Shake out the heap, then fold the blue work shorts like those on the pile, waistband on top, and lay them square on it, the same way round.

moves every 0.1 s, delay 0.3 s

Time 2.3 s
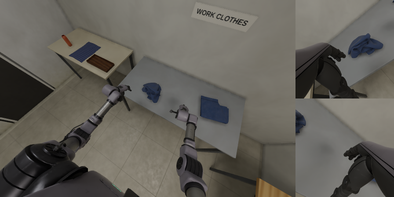C563 R572717326501600500553500585096t515488623i526605624m505606625r484606622l460602603e547636231 L452692358500600500448500415096t515512623i526395624m505394625r484394622l460398603e406644264 E531563

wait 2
R502501499500500499500
R504502497501499496500
R507504495501499494500
R509505493501498492500
R513504492502497489500
R515504490503497486500
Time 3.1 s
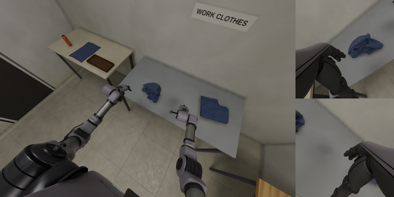C563 R574718325506600501552497586096t515488623i526605624m505606625r484606622l460602603e547637229 L452692358500600500448500415096t515512623i526395624m505394625r484394622l460398603e406644264 E531563

R516503489503497485500
R519500489504497483500
R522496489506496482500
R522491489509495482500
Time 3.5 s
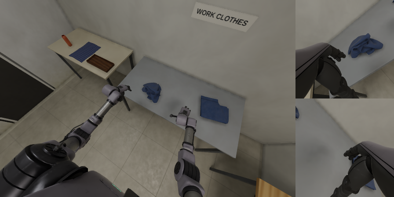C563 R581719321524597505546484587096t515488623i526605624m505606625r484606622l460602603e544641224 L452692358500600500448500415096t515512623i526395624m505394625r484394622l460398603e406644264 E531563

R523484490512495482500
R523477493514494483500
R522470496517492485500
R519464496519489489500
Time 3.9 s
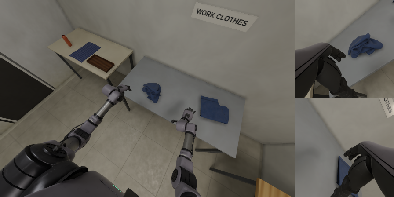C563 R592715317548585519533462586096t515488623i526605624m505606625r484606622l460602603e541646215 L452692358500600500448500415096t515512623i526395624m505394625r484394622l460398603e406644264 E531563

R513461496519486493500e503507476
R508461496517484497500e504506479
R501465496514482501500e506504481
R498468492509481504500
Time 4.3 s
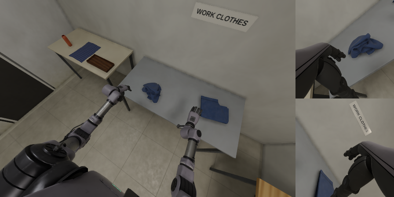C563 R600700316556567549511436576096t515488623i526605624m505606625r484606622l460602603e541650205 L452692358500600500448500415096t515512623i526395624m505394625r484394622l460398603e406644264 E531563

R495474488504481507500
R493479484499482509500
R494485480495484510500
R495490476490486511500
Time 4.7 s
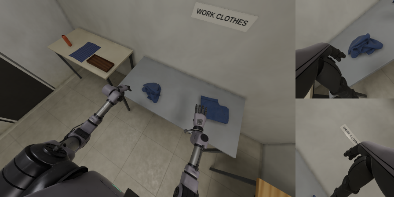C563 R598686314536561571494426567096t515488623i526605624m505606625r484606622l460602603e544651197 L452691358500600500448500415096t515512623i526395624m505394625r484394622l460398603e406644264 E531563

R498494472486490511500
R501496469483494511500
R504497466481498511500
R508497463479503511500
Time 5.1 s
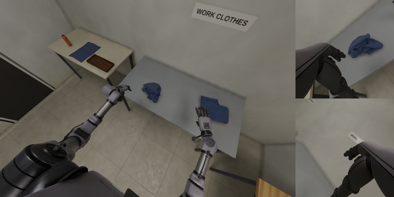C563 R595682303511574566491435575096t515488623i526605624m505606625r484606622l460602603e547652188 L452691358500600500448500415096t515512623i526395624m505394625r484394622l460398603e406644264 E531563

R511496462479508510500
R513494461479512508500
R515492463481514507500
R516489463483517506500
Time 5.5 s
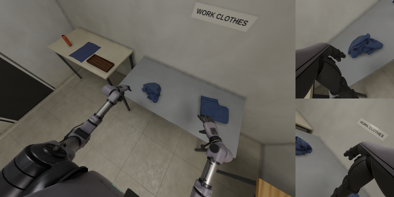C563 R598681286499591540502460591096t515488623i526605624m505606625r484606622l460602603e551652181 L452691358500600500448500415096t515512623i526395624m505394625r484394622l460398603e406644264 E531563

R516488465485519504500
R515487466487521503500
R514486470490520502500
R513486473492519501500
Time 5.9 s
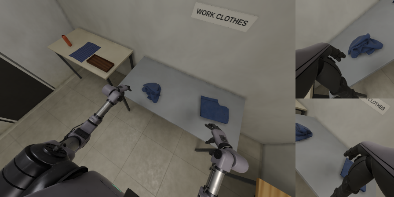C563 R605677269497599516529485595096t515488623i526605624m505606625r484606622l460602603e554651174 L452691358500600500448500415096t515512623i526395624m505394625r484394622l460398603e406644264 E531563

R511486476493518500500
R509486479495517500500
R508488482497515499500
R506491486497512499500
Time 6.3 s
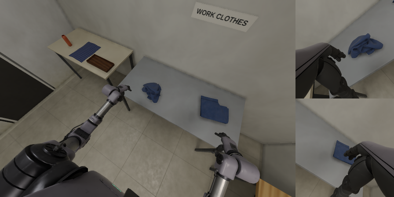C563 R610671256498600504556498583096t515488623i526605624m505606625r484606622l460602603e556650170 L452691358500600500448500415096t515512623i526395624m505394625r484394622l460398603e406644264 E531563

R504492489498509499500
R503494494499506500500
R502497496
hold
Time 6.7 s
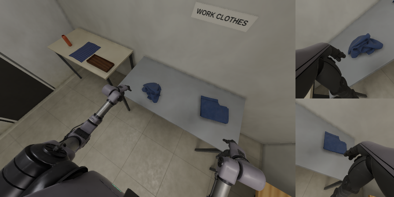C563 R613666249500600501571500571096t515488623i526605624m505606625r484606622l460602603e556649168 L452691358500600500448500415096t515512623i526395624m505394625r484394622l460398603e406644264 E531563

hold
hold
B501500500
B508500500
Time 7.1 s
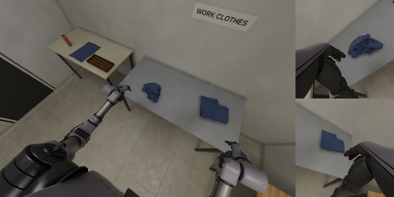C563 R614665248500600500572500569096t515488623i526605624m505606625r484606622l460602603e557649167 L452691358500600500448500415096t515512623i526395624m505394625r484394622l460398603e406644264 E531563

B519500500
B532500500
B543500500
B551500501
B557500501
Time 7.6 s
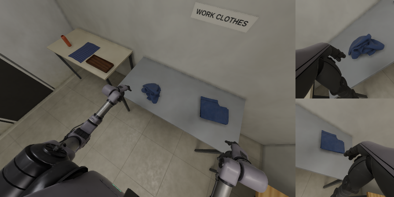C563 R613665248500600500572500569096t515488623i526605624m505606625r484606622l460602603e557649167 L452692358500600500448500415096t515512623i526395624m505394625r484394622l460398603e406644264 E531563

B562500500
B565500500
B563500501
B561500501
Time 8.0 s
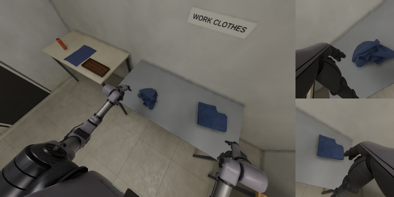C563 R613665248500600500572500569096t515488623i526605624m505606625r484606622l460602603e557649167 L452692358500600500448500415096t515512623i526395624m505394625r484394622l460398603e406644264 E531563

B557500500
B549500500
B539500500
B529500500
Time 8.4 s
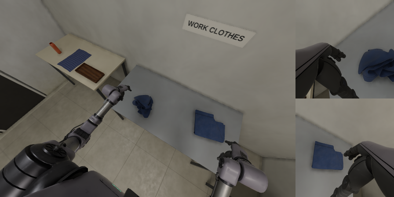C563 R614665248500600500572500569096t515488623i526605624m505606625r484606622l460602603e557649167 L452691358500600500448500415096t515512623i526395624m505394625r484394622l460398603e406644263 E531563

B516500500
hold
hold
hold
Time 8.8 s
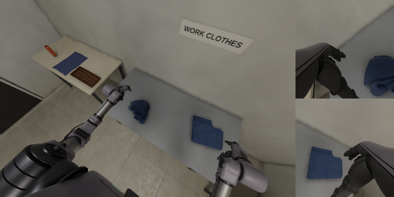C563 R614665248500600500572500569096t515488623i526605624m505606625r484606622l460602603e557649167 L452691359500600500448500415096t515512623i526395624m505394625r484394622l460398603e406644263 E531563

hold
hold
hold
R500501500 L500501500
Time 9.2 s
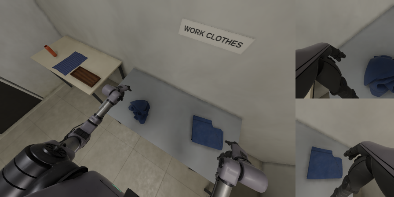C563 R614665248500600500572500569096t515488623i526605624m505606625r484606622l460602603e557649167 L452691358500600500448500415096t515512623i526395624m505394625r484394622l460398603e406644264 E531563

R500505500e500505500 L500505500e500505500
R500511500e500512500 L500511500e500512500
R500518500e500518500 L500518500e500518500
R500523500e499520500 L500523500e501521500
R500527500e497522499 L500527500e502522499
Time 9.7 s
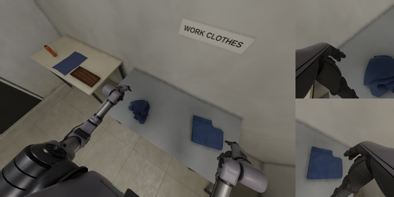C563 R614666248500600500572500569096t515488623i526605624m505606625r484606622l460602603e557649167 L452692358500600500448500415096t515512623i526395624m505394625r484394622l460398603e407644263 E531563

R500524500e498521500 L500524500e501522499
R500520500e500520500 L500520500e500520500
R500520500e500520500 L500519500e499520500
R500520500e500520500 L500520500e500520500
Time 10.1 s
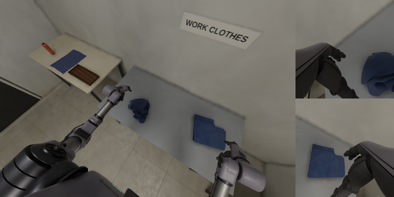C563 R614667248500600500572500569096t515488623i526605624m505606625r484606622l460602603e556649167 L452693358500600500448500415096t515512623i526395624m505394625r484394622l460398603e407645263 E531563

R500519500e500520500 L500519500e500520500
R500520500e500521500 L500520500e500520500
R500519500e500520500 L500520500e499520500
R500520500e500520500 L500520500e500520500
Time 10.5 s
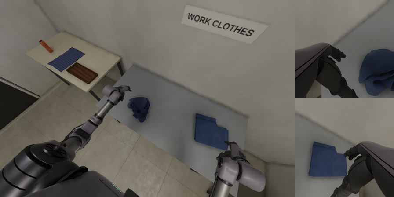C563 R614667248500600500572500569096t515488623i526605624m505606625r484606622l460602603e556649167 L452693358500600500448500415096t515512623i526395624m505394625r484394622l460398603e407645263 E531563

R500519500e501520500 L500519500e499520500
R500515500e503520501 L500515500e497520501
R500508500e503514501 L500508500e497513501
hold
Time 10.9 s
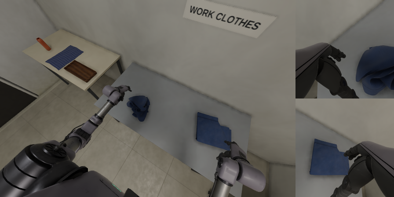C563 R614667248500600500572500569096t515488623i526605624m505606625r484606622l460602603e556649167 L452693358500600500448500415096t515512623i526395624m505394625r484394622l460398603e407645263 E531563

hold
hold
hold
hold
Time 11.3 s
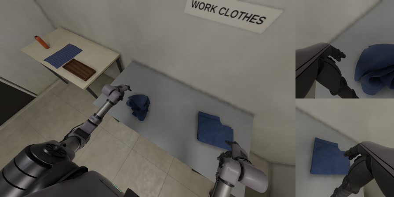C563 R614665248500600500572500569096t515488623i526605624m505606625r484606622l460602603e557649168 L452691358500600500448500415096t515512623i526395624m505394625r484394622l460398603e406644264 E531563

L500500498500497500500t500497501i500503501m500504500r500504500l501503501
L501500495500495500500t500493501i499507501m500507500r501507500l501505503
L502501492500492500500t500490501i499510501m500510500r501510500l502507504
L502501490500489500500t500489500i499511500m500511500r501511500l501506503
L503500488500487500500t500489500i499510500m500511500r501511500l501506503
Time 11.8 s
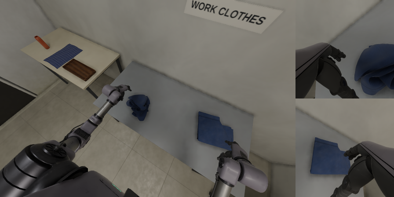C563 R614665248500600500572500569096t515488623i526605624m505606625r484606622l460602603e557649167 L452691358500600500450500413096t515511623i526396625m505396625r484396622l461400604e407645262 E531563

L504500486500485500500t500489500i499510500m500511500r501511500l501506502
L505500486500484500500t500494500i500502500m500502500r501506500l501506502
L505501485500483500500t501481499i499509500m500505500r500504500l501506501
L505501485500483500500t500498500i500501500m500502500
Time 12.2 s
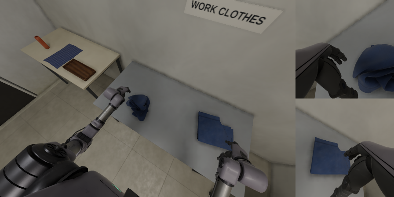C563 R614665248500600500572500569096t515488623i526605624m505606625r484606622l460602603e557649167 L453691353500600500466500406073t515497624i524410626m505409625r485409622l462408608e411648256 E531563

L505501486500483501500t500496500i500502500
L505501487500483501500t499507500i500499500m500502500r500501500
L505500487500482500500m500501500
L505501486499482500500
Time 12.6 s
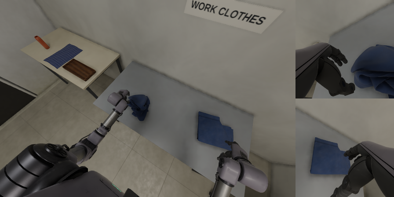C563 R614665248500600500572500569096t515488623i526605624m505606625r484606622l460602603e557649167 L455691347501600500491500400055t516485624i524416626m505414625r486415622l464415609e420652247 E531563

L505502487499483500500
L506503488500483500500
L506505488500483501500
L506508488500483501500
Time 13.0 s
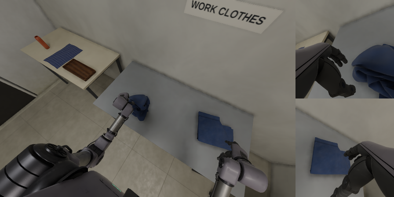C563 R614665248500600500572500569096t515488623i526605624m505606625r484606622l460602603e557649168 L457692341501600500518500402060t515490624i524416626m505415625r486415622l464415609e431653241 E531563

L505509489500483500500
L505511489500483500500
L505512488500483500500
L506513489500483500500
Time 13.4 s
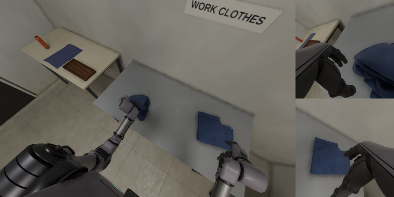C563 R614665248500600500572500569096t515488623i526605624m505606625r484606622l460602603e557649168 L460694335500600500543500410060t515491624i524416626m505415625r486415622l464415609e440654237 E531563

L505514490500483500500
L506515490499483500500
L505515490499484500500
L505513492500486500500
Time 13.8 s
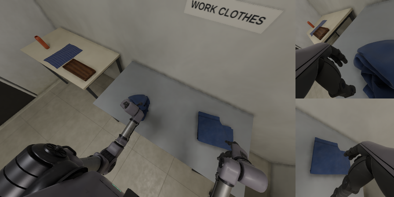C563 R614665248500600500572500569096t515488623i526605624m505606625r484606622l460602603e557649168 L462699331500600501565500424060t515491624i524416626m505415625r486415622l464415609e447653236 E531563

L504511494500489500500
L503509496500491500500
L502507497500493501500
hold
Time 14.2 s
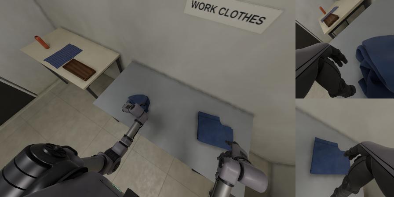C563 R614665248500600500572500569096t515488623i526605624m505606625r484606622l460602603e557649167 L464706327501600500581500441060t515491624i524416626m505415625r486415622l464415609e452652237 E531563

hold
hold
hold
hold
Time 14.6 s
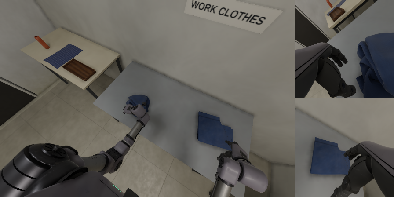C563 R614665248500600500572500569096t515488623i526605624m505606625r484606622l460602603e557649167 L465708326500600500585501448060t515491624i524416626m505415625r486415622l464415609e453652238 E531563

L498506500t500496500i500502500m500504500r500503500l501504500
L496512500t500495500i500504500m500505500r500505500l501505500
L495518501
L496521501t500499500i500500499m500501500
L498522501500500499500t500494500i500503500m500502500
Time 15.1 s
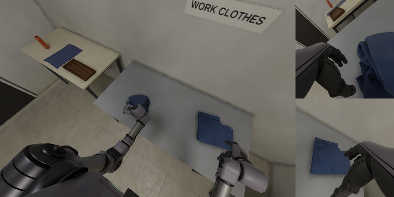C563 R614665248500600500572500569096t515488623i526605624m505606625r484606622l460602603e557649167 L464710326500600500585501448055t515488624i524417626m505418625r486418622l465418609e453652238 E531563

L498523501t500499500i500501500m500501500
L499523501t500497500i500503500
L501521502t500502500i500501500
L502519502
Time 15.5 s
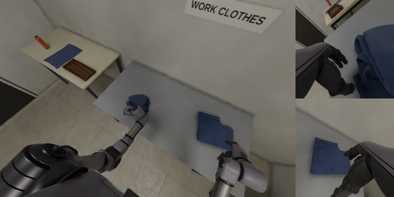C563 R614665248500600500572500569096t515488623i526605624m505606625r484606622l460602603e557649167 L463720326500600500585500448048t515484624i523420626m505421625r486420622l465420609e451653241 E531563

L501514502
L500508501i500499500
hold
hold
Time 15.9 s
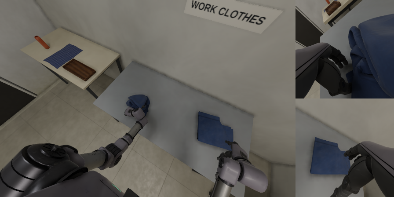C563 R614665248500600500572500569096t515488623i526605624m505606625r484606622l460602603e557649167 L463728327500600500585500448049t515485624i523421626m505421625r486420622l465420609e452652244 E531563

hold
L500502500
L500504500
hold
Lt501501501
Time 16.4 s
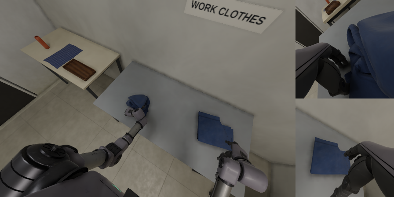C563 R614665248500600500572500569096t515488623i526605624m505606625r484606622l460602603e557649167 L463729327500600500585500448050t515485624i523420625m505421625r486420622l465420609e452652244 E531563

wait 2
Lt501497500i500504500m500504500r500504500l501504500
L500503499t501495500i500505500m500505500r500505500l501505500
Li500505500m500505500r500505500l501505500
Lt501495500i500505500m500505500r500505500l501505500
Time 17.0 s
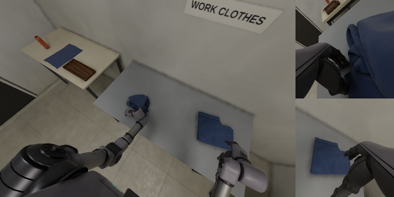C563 R614665248500600500572500569096t515488623i526605624m505606625r484606622l460602603e557649167 L463729327501600500585499447049t514485625i523421626m505421625r486421622l465421609e452652245 E531563

Lt501495500i499505500m500505500r500505500l501505500
Lt501495500i499505500m500505500r500505500l501505500
Lt501494500i499505500m500505500r500505500l501505500
Lt501494500i499506500m500505500r500505500l501505500
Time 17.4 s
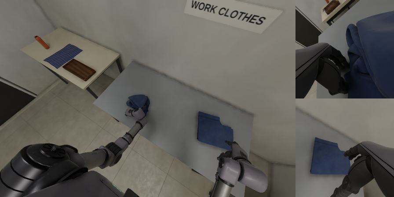C563 R614665248500600500572500569096t515488623i526605624m505606625r484606622l460602603e557649167 L464729327501600500585499447040t514483625i523428626m505428625r487427622l467427609e452652245 E531563

Lt501493500i499506500m500505500r500505500l501505500
L499503498t501493500i499506500m500505500r500505500l501505500
Lt501493500i499506500m500505500r500505500l501505500
Lt501492500i499506500m500505500r500505500l501505500
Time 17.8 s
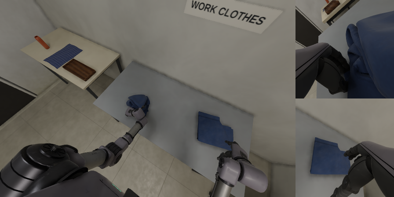C563 R614665248500600500572500569096t515488623i526605624m505606625r484606622l460602603e557649167 L464729328501600500585499447030t514480625i522435626m505434625r487433622l468433609e452652245 E531563

Lt501492500i499506500m500505500r500505500l501505500
Lt501491499i499506500m500505500r500505500l501505500
Lt501491499i499507500m500506500r500505500l501505500
Lt501496499i499507499m500506499r500505500l501505500
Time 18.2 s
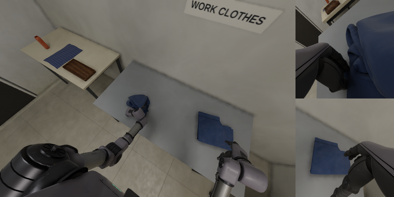C563 R614665248500600500572500569096t515488623i526605624m505606625r484606622l460602603e557649167 L464729327501600500585499447019t514474625i521441626m505440626r488440622l469440609e452652245 E531563

Li499508498m500506499r500505500l501505500
Li499507498m500506499r500506500l501505500
Lm500505500r501506500l501506500
Lm500506500r501506500
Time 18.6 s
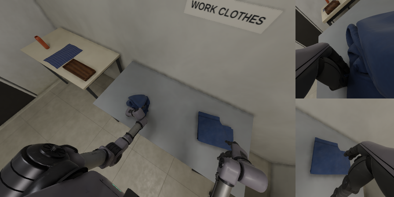C563 R614665248500600500572500569096t515488623i526605624m505606625r484606622l460602603e557649167 L464729327501600500585499447009t515471625i521449625m505446625r489446622l470446609e452652245 E531563

Lt500495499i500501500m500502499
Lt501490498i500502499m500503498
Lt501485497i500505499m500505497
Lt502476493i499510496m500508496
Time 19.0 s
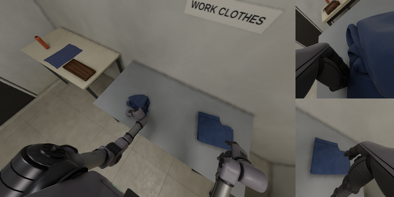C563 R614665248500600500572500569096t515488623i526605624m505606625r484606622l460602603e557649167 L464729327501600500585499447007t515472625i520452625m505448627r489452622l472451610e452652245 E531563

Lt504465485i499515492m500511494
Lt505460481i498520490m500513493
Lt505461481m500513493
L499501499i498521489
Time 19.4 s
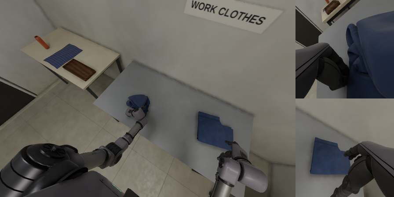C563 R614665248500600500572500569096t515488623i526605624m505606625r484606622l460602603e557649167 L464729327501600500585499447001t515467624i520452625m505448626r489453622l472451609e452652245 E531563

L498497498i498522488m500513493
L497492498t505463480
L496488498t505463481
L495485499
